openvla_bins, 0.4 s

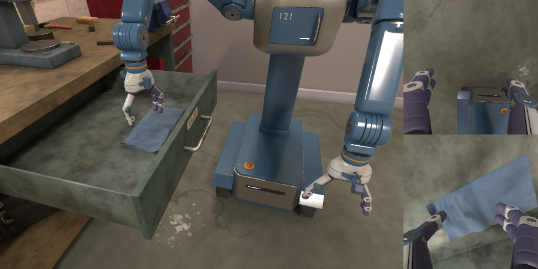R -179 -63 767, 2 81 59, 61 -47 63, 89, tips 0 -54 145, 12 53 147, -12 52 146. L 365 181 661, 1 83 55, -95 -16 25, 126, tips 0 75 145, 12 -74 147, -12 -74 147. Camera 1085, -3 -81 -59

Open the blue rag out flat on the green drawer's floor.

136 131 127 129 157 149 124 128 140 128 128 116 128 128 116 128 129 128 128 128 128 128 255 128 128 128 128 128 128 128 128 128
